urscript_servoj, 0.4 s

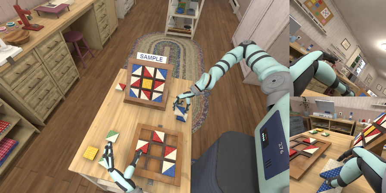R joints 42 85 -56 135 49 -32 97, 405 -165 69, -8 60 -80, 99 13 0, 32, tips 12 9 104, 13 70 105, 6 38 53. L joints 25 60 -21 113 44 12 94, 537 189 254, 22 -97 14, -92 -25 -29, 81, tips 13 10 103, 18 -89 104, 3 -89 105. Torso joints 205. Base. Camera 430 315 705, 22 -59 -77, -92 -38 3
servoj([0.7391, 1.4803, -0.9854, 2.3578, 0.8503, -0.5620, 1.6902]) # right
rq_move(152) # right
set_thumb([0.012, 0.009, 0.104]) # right
set_index([0.013, 0.070, 0.105]) # right
set_middle([0.006, 0.038, 0.053]) # right
servoj([0.4441, 1.0545, -0.3672, 1.9636, 0.7720, 0.2072, 1.6333]) # left
rq_move(0) # left
set_thumb([0.013, 0.010, 0.103]) # left
set_index([0.018, -0.089, 0.104]) # left
set_middle([0.003, -0.089, 0.105]) # left
set_torso([0.205])
set_base([0.000, 0.000, 0.0000])

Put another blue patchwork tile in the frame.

servoj([0.8455, 1.1204, -1.0262, 2.3896, 0.7910, -0.9875, 1.9426]) # right
rq_move(199) # right
set_thumb([0.013, 0.024, 0.103]) # right
set_index([0.014, 0.057, 0.104]) # right
servoj([0.4431, 1.0558, -0.3633, 1.9672, 0.7739, 0.2046, 1.6338]) # left
set_base([0.000, 0.000, -0.0001])
